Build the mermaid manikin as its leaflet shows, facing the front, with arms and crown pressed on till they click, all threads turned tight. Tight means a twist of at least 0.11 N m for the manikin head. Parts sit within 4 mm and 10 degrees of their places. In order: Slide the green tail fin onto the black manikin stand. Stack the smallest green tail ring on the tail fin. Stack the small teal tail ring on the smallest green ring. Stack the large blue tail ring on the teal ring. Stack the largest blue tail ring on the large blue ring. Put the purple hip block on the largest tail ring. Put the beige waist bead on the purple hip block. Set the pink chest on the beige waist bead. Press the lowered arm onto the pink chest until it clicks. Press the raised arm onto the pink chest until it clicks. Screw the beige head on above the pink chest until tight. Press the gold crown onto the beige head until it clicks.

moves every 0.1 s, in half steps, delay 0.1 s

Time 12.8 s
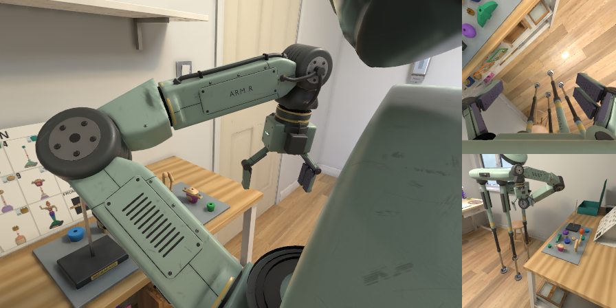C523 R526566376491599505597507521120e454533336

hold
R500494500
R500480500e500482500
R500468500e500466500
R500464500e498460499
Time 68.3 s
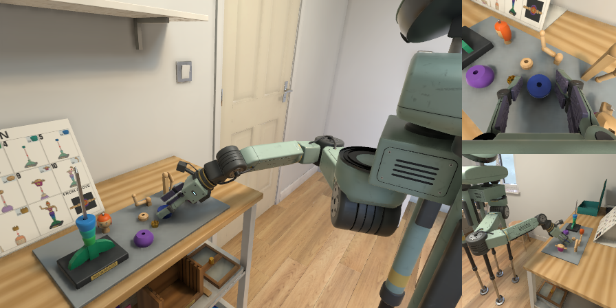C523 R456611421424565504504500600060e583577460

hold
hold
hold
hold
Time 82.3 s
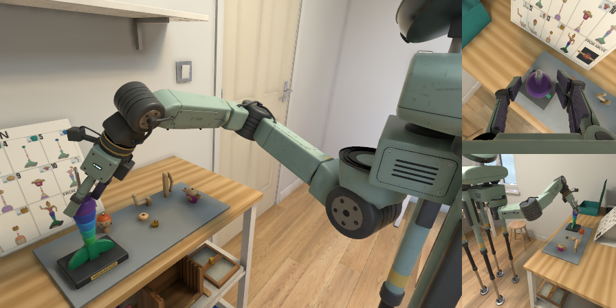C523 R425576372443582503504500600064e516547438

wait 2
R519496500
R542492501
R558498516500504494500
R560512534499510485480
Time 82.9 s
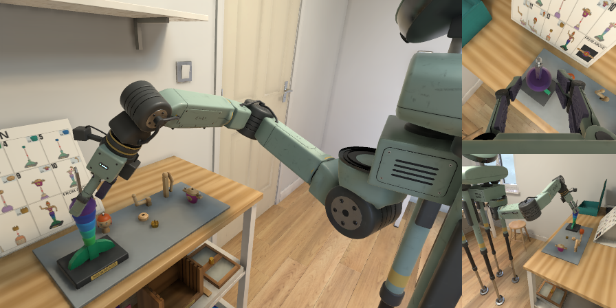C523 R430575372443582503504500600064e519547440

R544528554497514476500
R522542568497516472500
R511552577497518476500
R510556579497520482500
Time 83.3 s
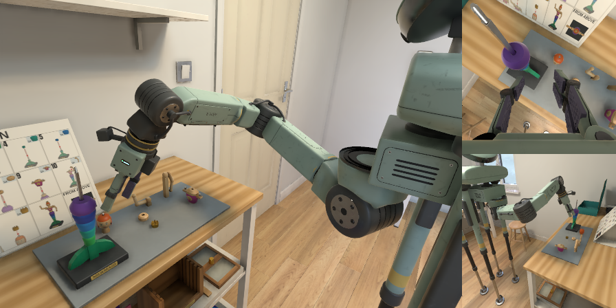C523 R439582385458591506515500599046e526549446

R512556581499520489500
R510554579501520498500
R509550576503518505500
R507544569504516508500e542534526
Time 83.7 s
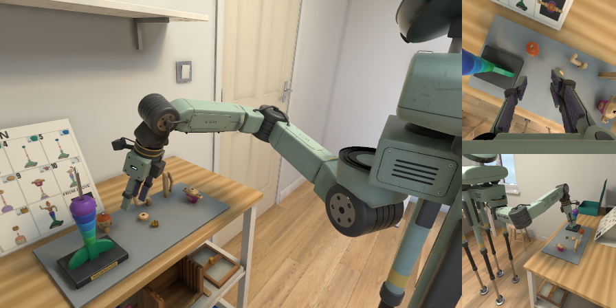C523 R441592401465593510528500596044e532553450

R506534554504514508500e532528519
R504524535502510507500e524516512
R503512518
hold
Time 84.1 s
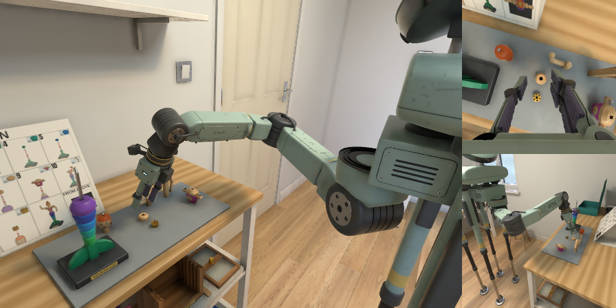C523 R443600413461591516538500593044e540559454

hold
hold
R496518501
R493534502
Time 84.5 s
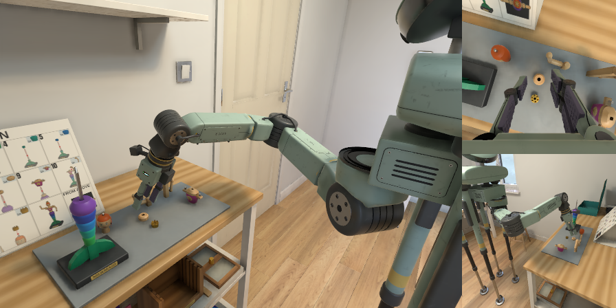C523 R443602414461591516538500592044e540560455

R492538504
R495536503
R495532503
R495528503
